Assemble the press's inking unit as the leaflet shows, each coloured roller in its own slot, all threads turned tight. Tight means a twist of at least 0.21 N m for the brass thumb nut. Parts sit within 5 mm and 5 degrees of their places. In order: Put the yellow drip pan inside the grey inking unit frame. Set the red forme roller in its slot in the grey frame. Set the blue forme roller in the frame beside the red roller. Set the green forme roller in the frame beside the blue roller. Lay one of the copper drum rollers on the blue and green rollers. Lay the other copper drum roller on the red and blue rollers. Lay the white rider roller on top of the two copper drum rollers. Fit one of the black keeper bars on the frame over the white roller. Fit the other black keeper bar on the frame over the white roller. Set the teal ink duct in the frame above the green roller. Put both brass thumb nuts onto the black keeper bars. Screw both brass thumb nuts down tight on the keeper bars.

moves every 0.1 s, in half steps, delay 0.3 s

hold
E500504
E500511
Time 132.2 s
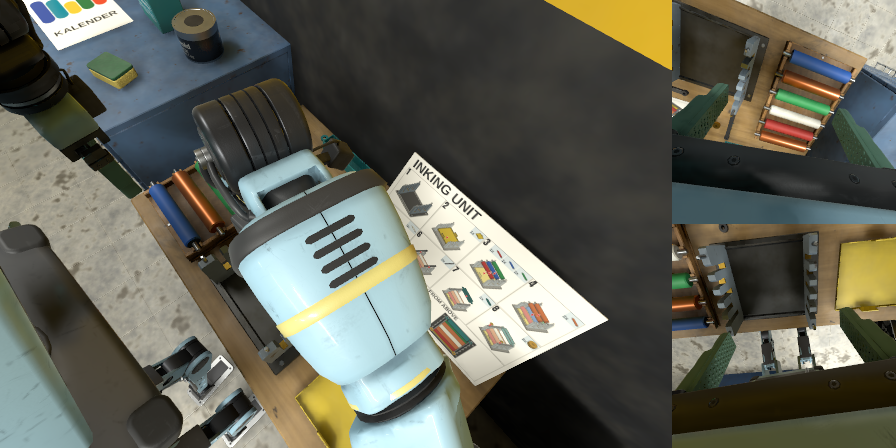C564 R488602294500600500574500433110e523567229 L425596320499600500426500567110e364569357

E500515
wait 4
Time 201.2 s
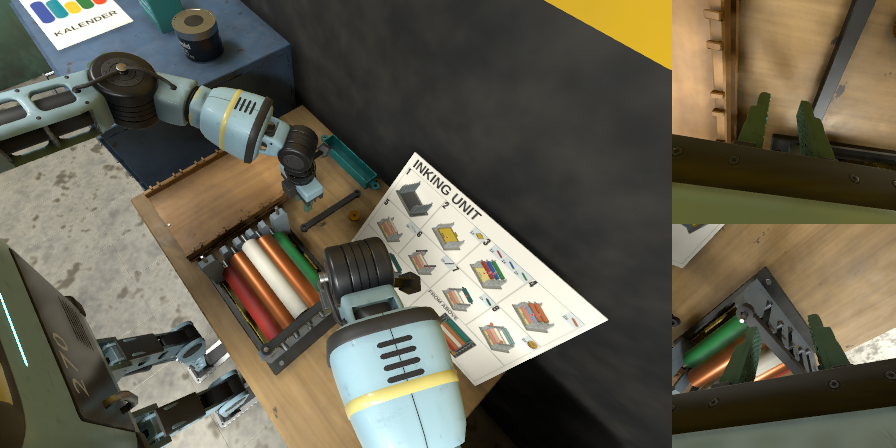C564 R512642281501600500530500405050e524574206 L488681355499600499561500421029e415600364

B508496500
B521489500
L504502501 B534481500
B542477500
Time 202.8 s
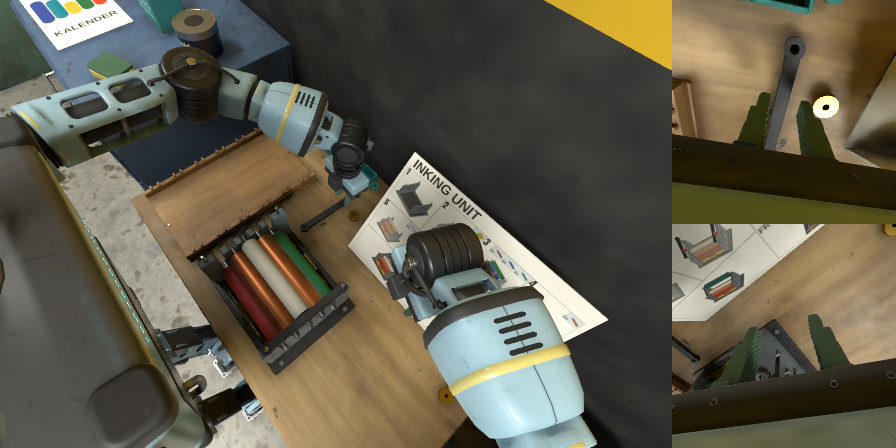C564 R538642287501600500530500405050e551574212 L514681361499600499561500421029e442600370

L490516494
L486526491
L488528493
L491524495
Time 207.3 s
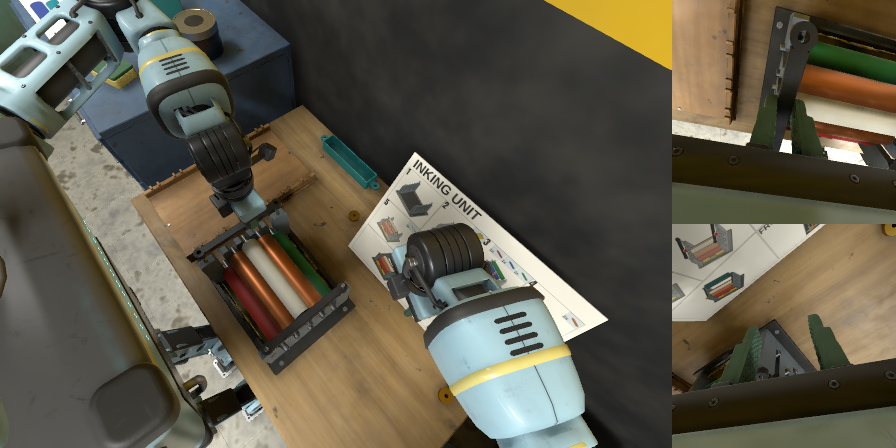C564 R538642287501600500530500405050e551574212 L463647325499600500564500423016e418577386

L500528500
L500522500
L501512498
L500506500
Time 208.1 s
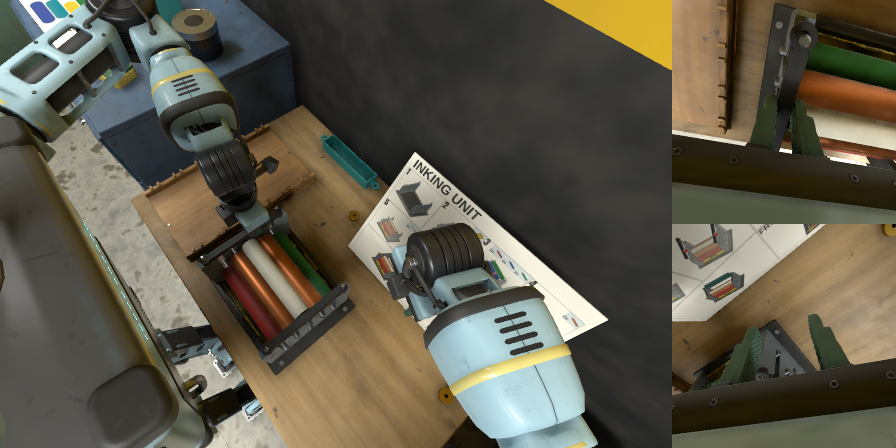C564 R538642287501600500530500405050e551574212 L463655325499600500564500423016e419581385

hold
hold
hold
L500500500500500500510
L500500500500500500507
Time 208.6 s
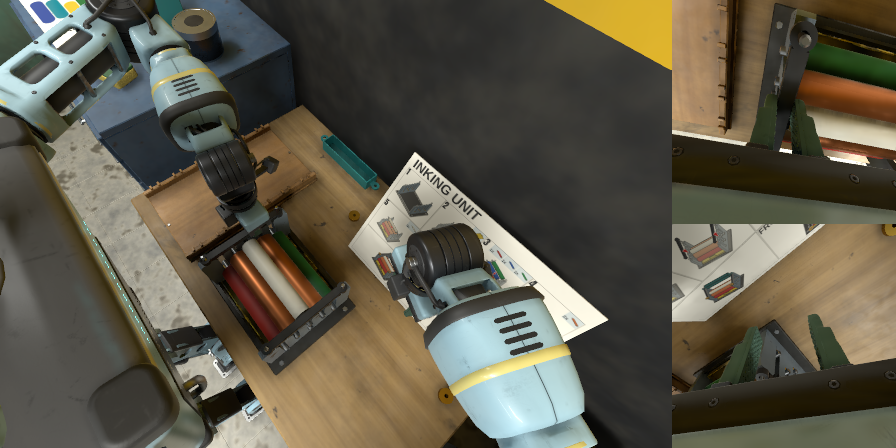C564 R538642287501600500530500405050e551574212 L463655325499600500564500423016e419581385

hold
hold
hold
L500492500500498500500
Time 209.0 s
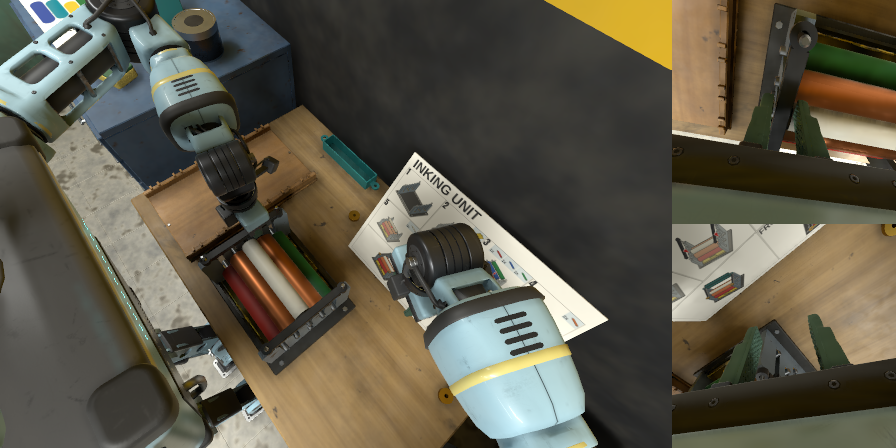C564 R538642287501600500530500405050e551574212 L463655325499600500564500423023e419581385

L500480500500494500532
L504462508500484497500
L509450520498472496500
L521460544497462497500
L534476565497456497500
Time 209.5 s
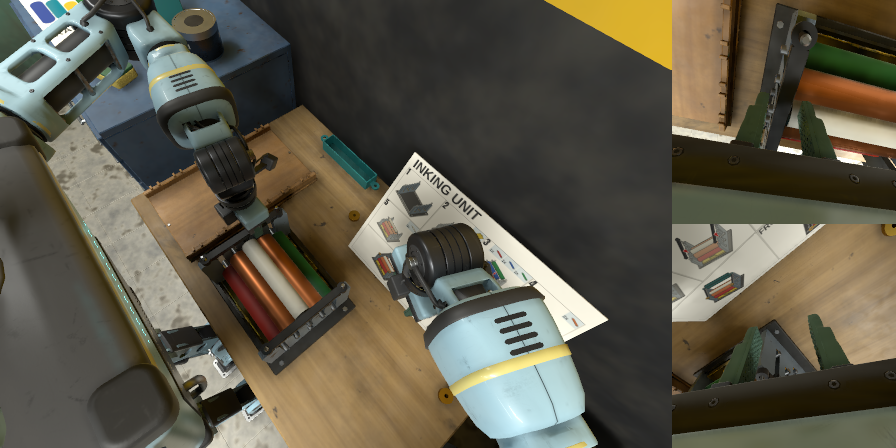C564 R538642287501600500530500405050e551574212 L464651325500600500569500427047e418579386

L541490579498454496500
L543496586498454496500e470498508
L543504588498452496500e476500506
L543510586499452494500e485506506
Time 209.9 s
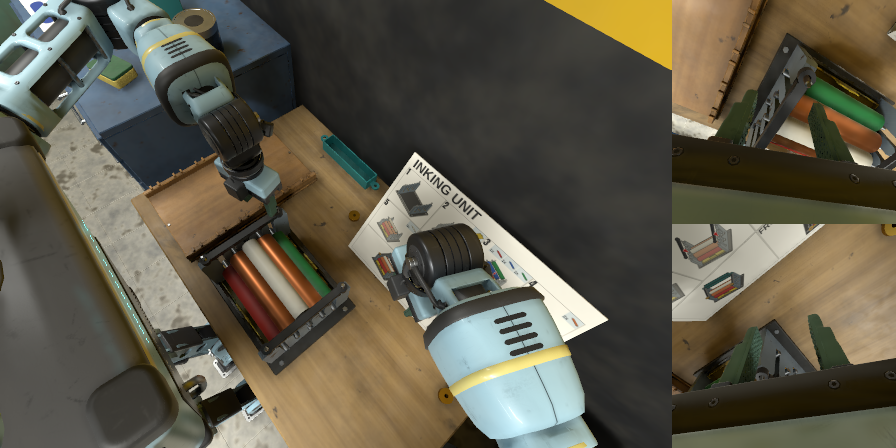C564 R538642287501600500530500405050e551574212 L469645336502600498586497449055e412577388

L540524583499454494500e492516504
L541534581499454494500
L541538581501452496500
L538546579501452496500
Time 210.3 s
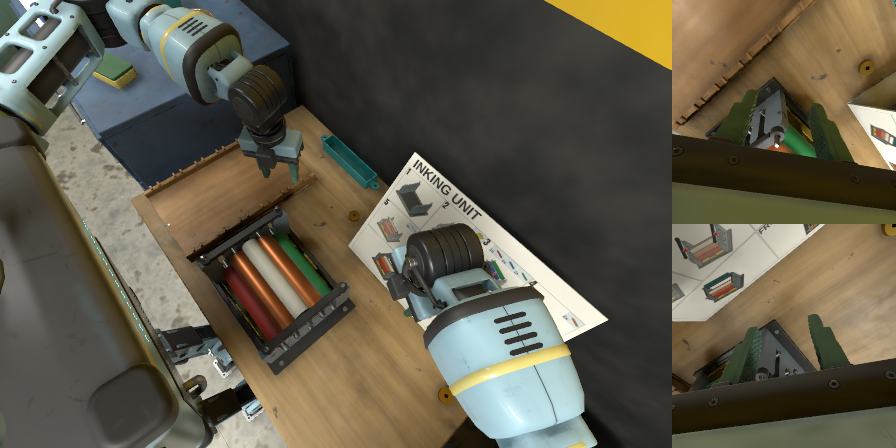C564 R538643287501600500530500405050e551574212 L478647355506600498598494483055e407578389

L540546580502454494500
L541546579502454494500e524522494
L540544577502452494500e530520492
L538544579503452497500
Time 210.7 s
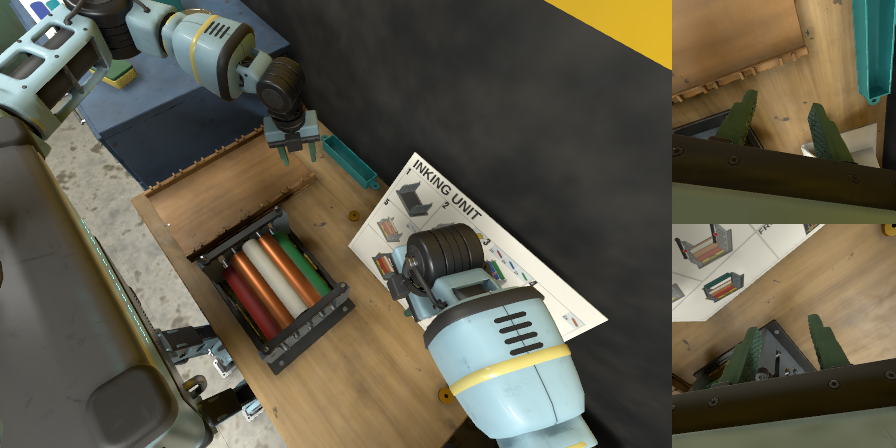C564 R538642287501600500530500405050e551574212 L487656373509600501598491519055e408583389

L541544576503458497500
L543542570503464497500
L544540560503474497500
L544534547503486497500
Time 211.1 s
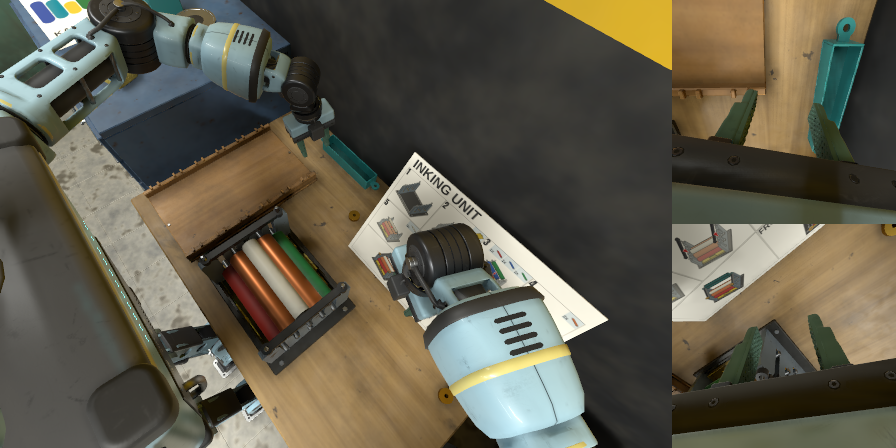C564 R538642287501600500530500405050e551574212 L496666391510599507585488552055e414589387

L537524534
L526516519
L515508507
L506502502500500500500
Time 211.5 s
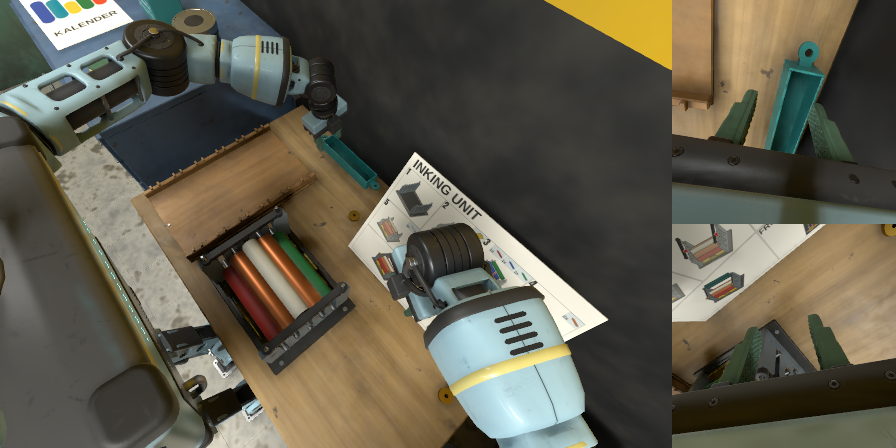C564 R538642287501600500530500405050e551574212 L505674403510599510574486565055e425596382

hold
hold
L508504491
L517510483
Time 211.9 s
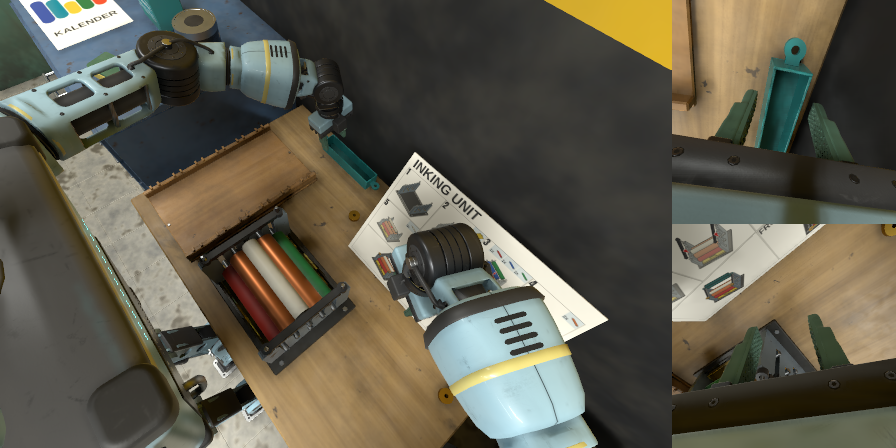C564 R538642287501600500530500405050e551574212 L507675405511599510574486565055e430599379

L531518469
L542524459500502500500e544512466
L540530461
L534530469
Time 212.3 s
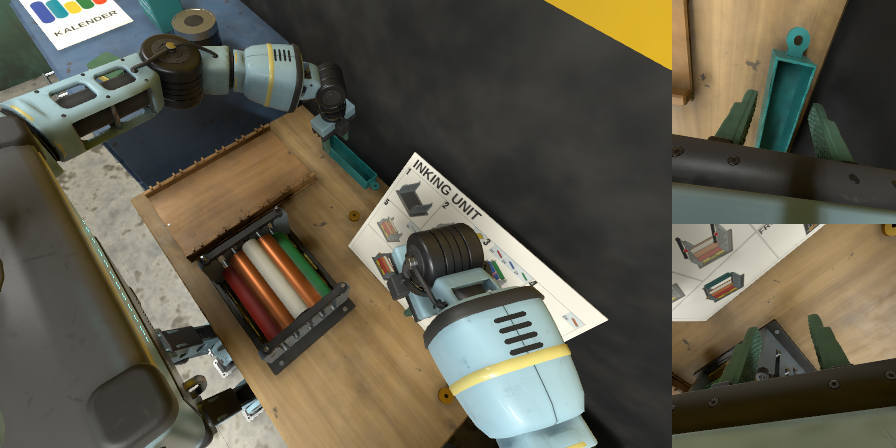C564 R538642287501600500530500405050e551574212 L510677402511599510574485565055e432599377

L519526480
L509518492
hold
L501502498
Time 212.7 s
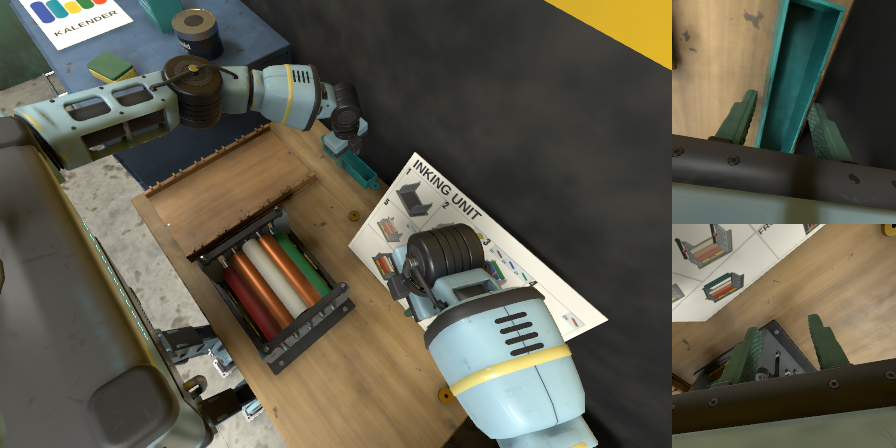C564 R539642287501600500530500405050e551574212 L518684394511599510575486564055e442604368

hold
L500500500500500500460
L500500500500500500460
L500500500500500500460
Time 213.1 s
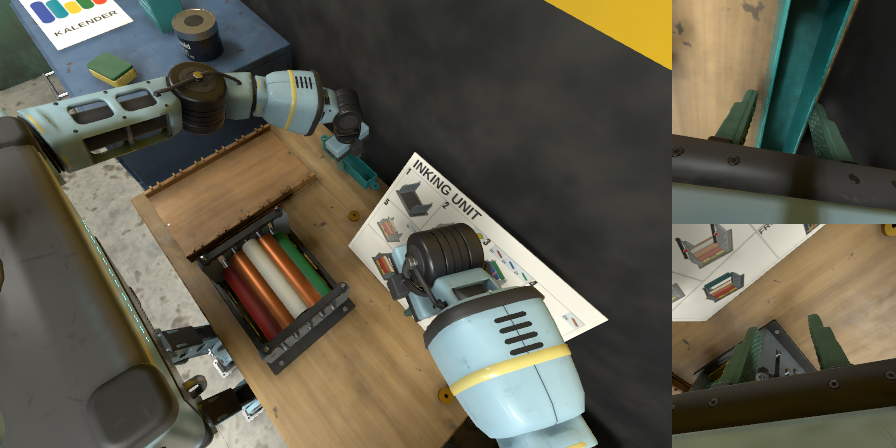C564 R538642287501600500530500405050e551574212 L519685394511599510575485564055e443605367

L500500500500500500490
L500500500500500500490
L498492499500500500490
L494482495
L483468486501500498490
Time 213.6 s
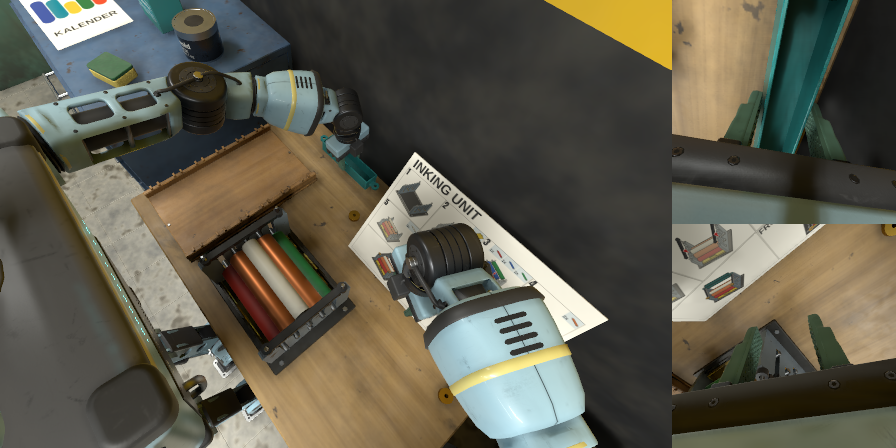C564 R538642287501600500530500405050e551574212 L519685394511599510575486565045e443605367

L469452474501500498490
L454444464500500500490e442448553
L448440456500500500490e440446547
L445440454e441452539
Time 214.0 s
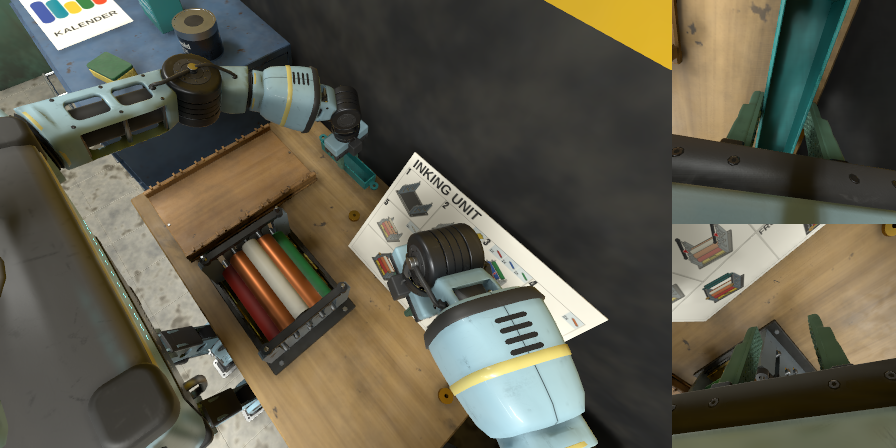C564 R539642287501600500530500405050e551574212 L517681392511599510575485565042e439602372

L445440454e446456533
L443444453e451462527
L445442454e454464521
L446440455e455464517
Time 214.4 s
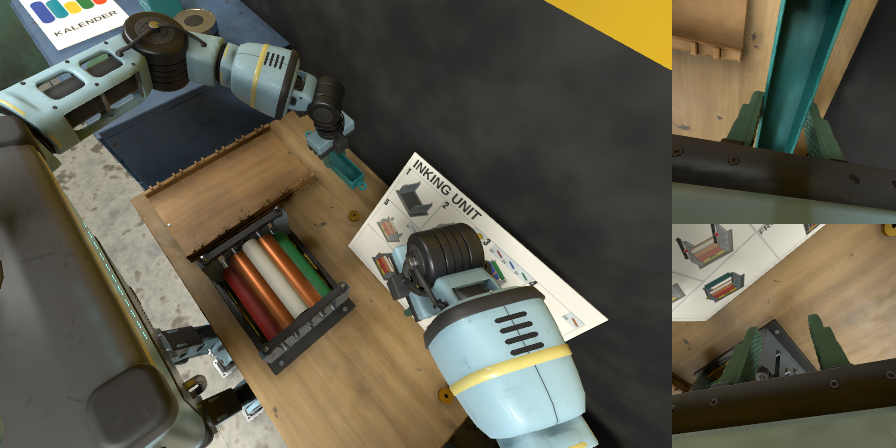C564 R538642287501600501530500405050e551574212 L506669384511599510575484564042e426591382

L445444454e457466514
L446444452e459468512
L446440452e461468509
L445442454e464470506
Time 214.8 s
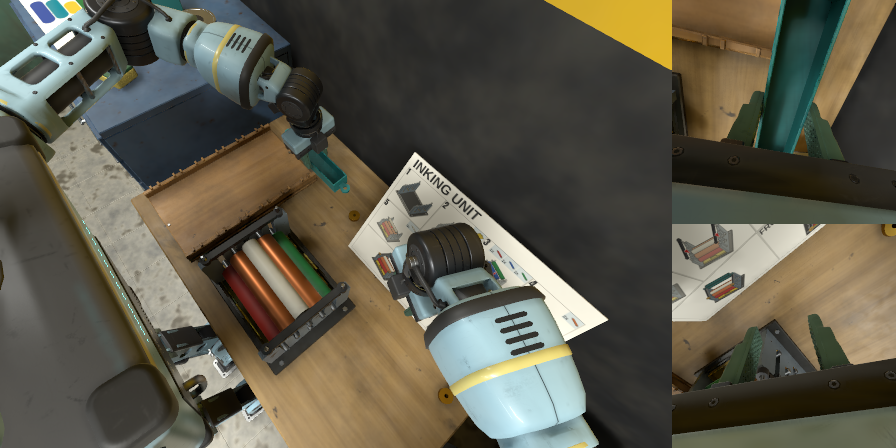C564 R538642287501600500530500405050e551574212 L494657374511599510575485565042e415583387

L445442454e465470505
L446444452e469468503
L454448452499502502500
L483466449496502505500
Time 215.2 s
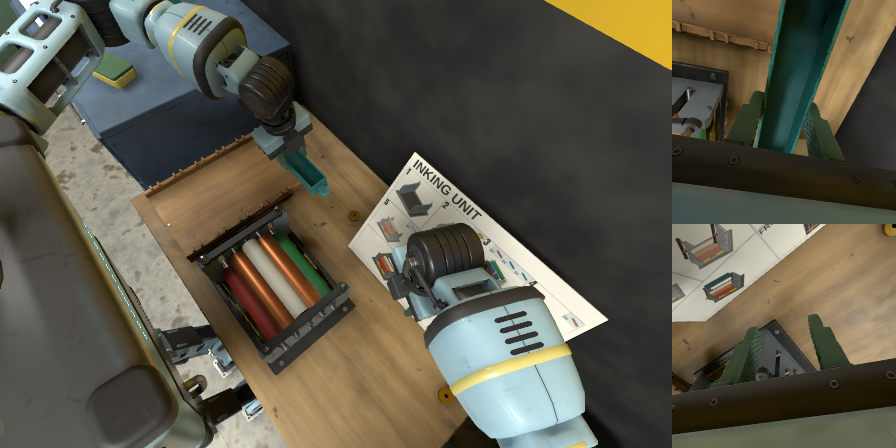C564 R538642287501600500530500405050e551574212 L482645363511599510575485565042e406576389

L515488448494500508500
L553512446490502512500
L575526448488502514500
L565526460491500511500
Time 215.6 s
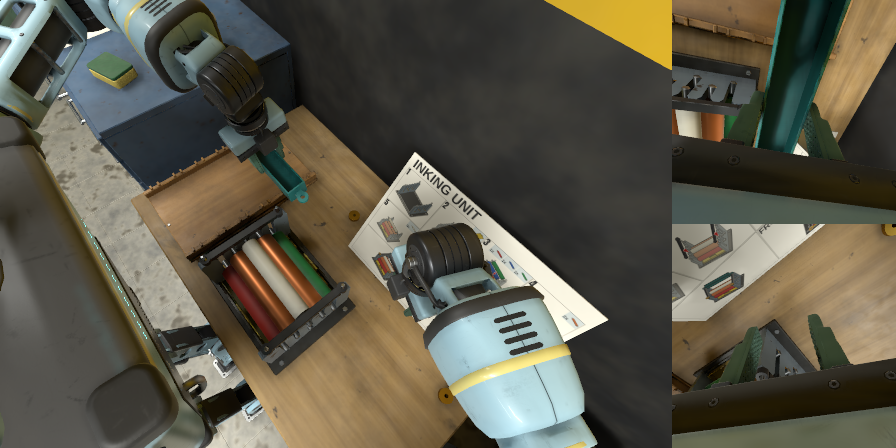C564 R538642287501600500530500405050e551574212 L473635353510599509575487564042e403571389

L543516473493500505500
L520504488496502502500
hold
L500498500
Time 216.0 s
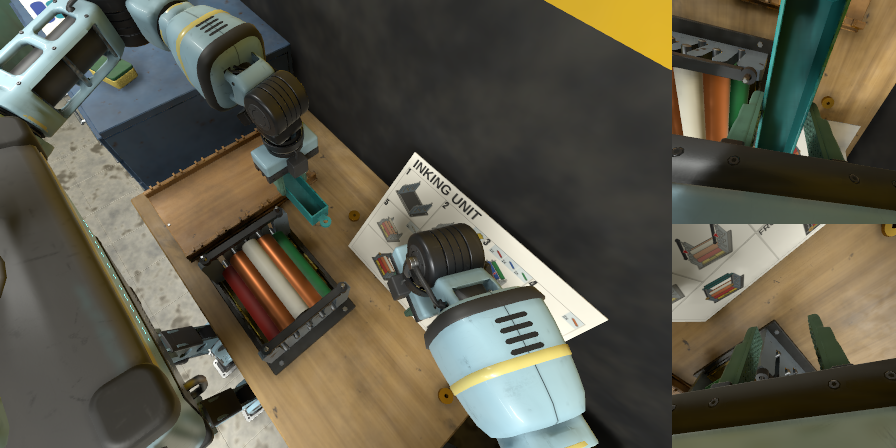C564 R539643287501600500530500405050e551574212 L486639342500600501576499565042e421574384

hold
hold
L502498488e508492494
L505498473e517490488
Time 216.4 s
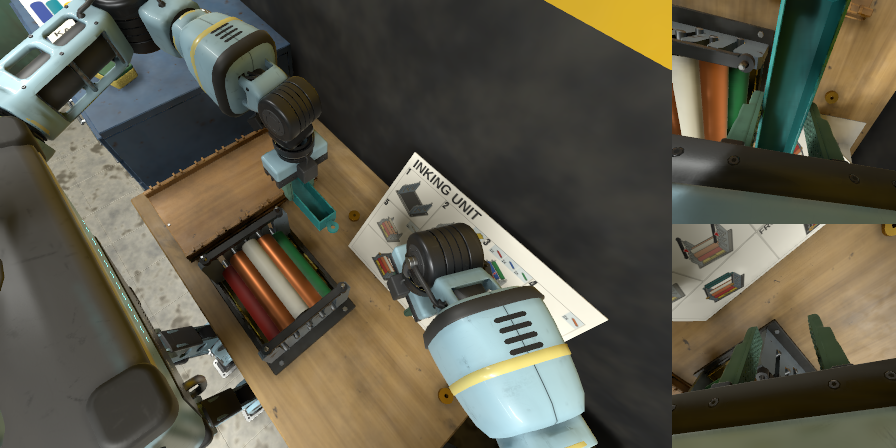C564 R538642287501600500530500405050e551574212 L489640340500600500577501564042e424575382

L510500451e531492482
L512502432
L514500421
L515502419500498500500
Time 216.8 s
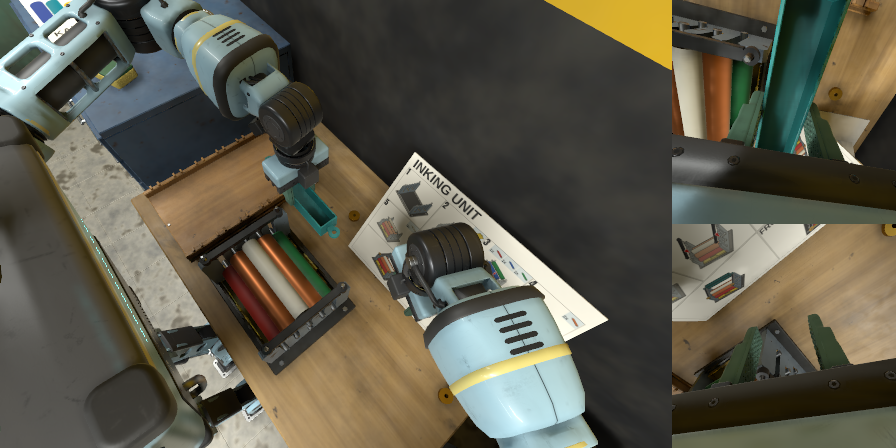C564 R538642287501600500530500405050e551574212 L489640336500600500577501564042e426574381

L512506432
L508512450
L506520471
L502526488
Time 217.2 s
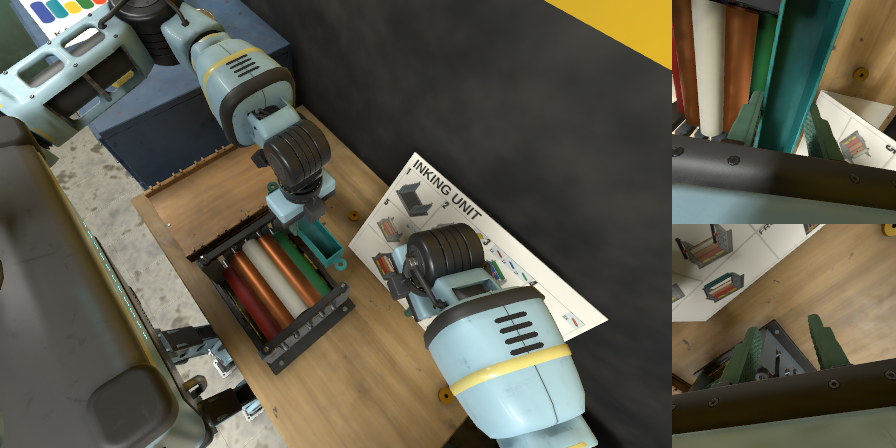C564 R538642287501600500530500405050e551574212 L492641319499600500576500565042e437574374

L498528499
L500526500
L500524500e504508498
L500522500e504506498
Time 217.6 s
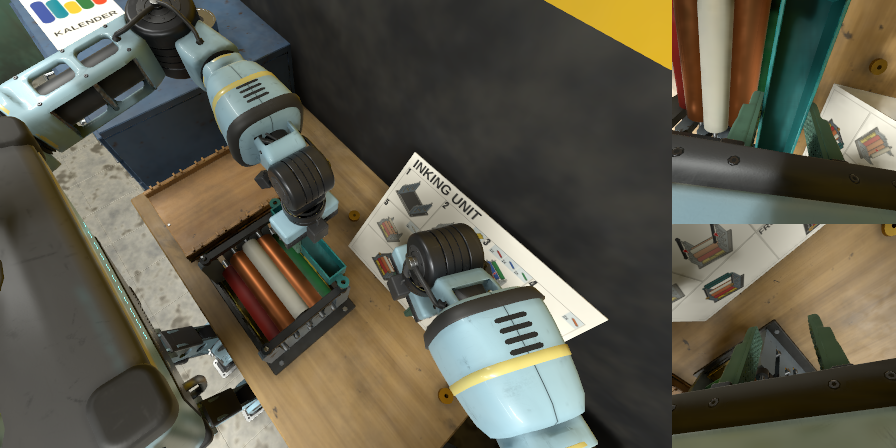C564 R538642287501600500530500405050e551574212 L493646314499600500576501565042e442576370

L499516502e503506497
L499510502
hold
hold
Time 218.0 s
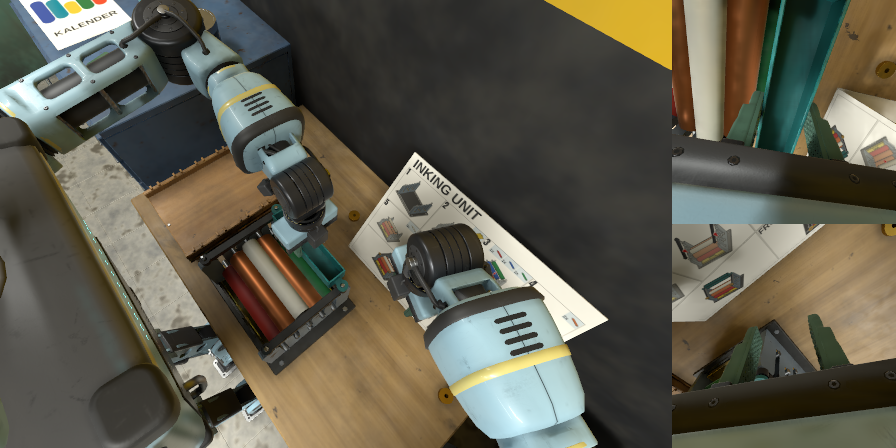C564 R538642287501600500530500405050e551574212 L493652314499600500576501565042e443579370

L500502500500500500500
hold
L500498500
hold
hold
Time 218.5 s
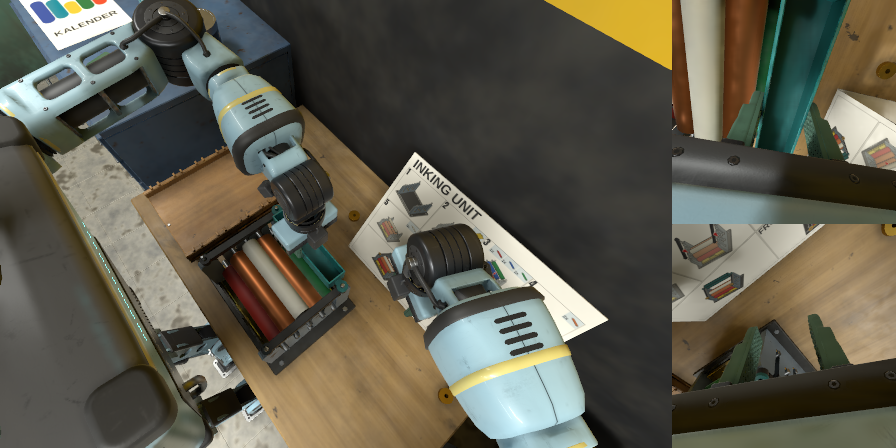C564 R538642287501600500530500405050e551574212 L493653314499600500576500564042e443580370

hold
L500500500500500500510
hold
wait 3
L500492500
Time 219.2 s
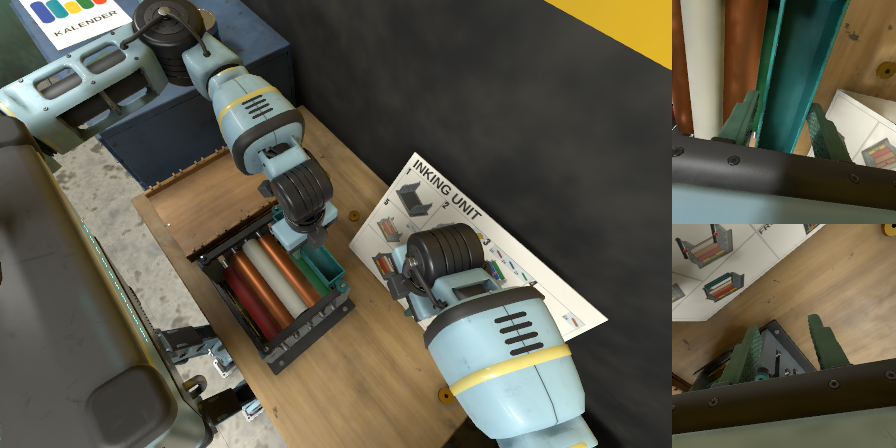C564 R538642287501600500530500405050e551574212 L493653314500600500577500564052e443580370

L500480500
L500454503
L503430505
L516430521
L531446541
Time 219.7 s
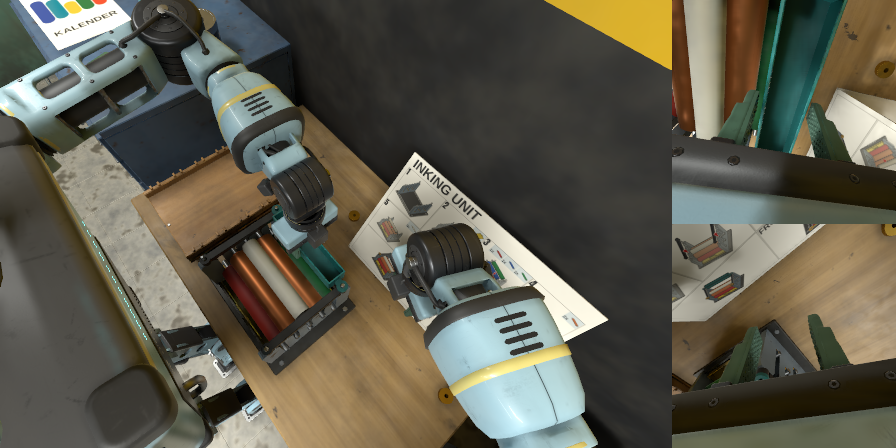C564 R538642287501600500530500405050e551574212 L493651314500600500576500564052e443579370

L548468564e492486504
L563486581e499498502
L569498589e505510497
L568506588e512516492
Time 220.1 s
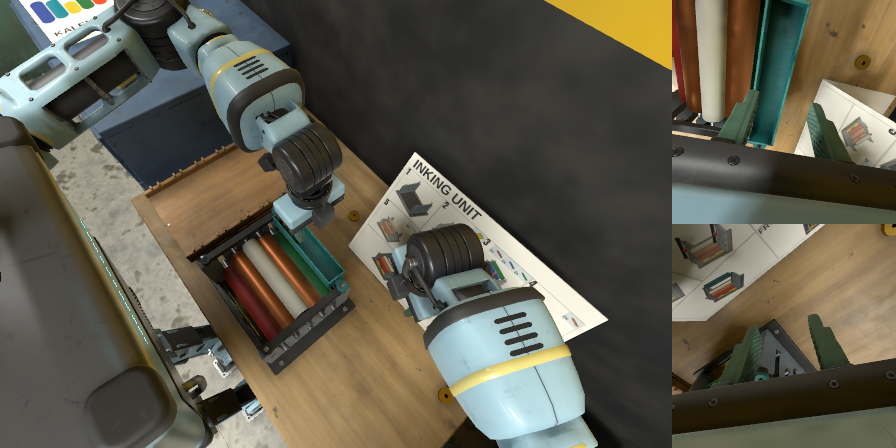C564 R538642287501600500530500405050e551574212 L497637319499600500576500564052e441573371

L561518577e516518487
L547544563500500500500e519532487
L534570541e516542490
L521596525e515552492
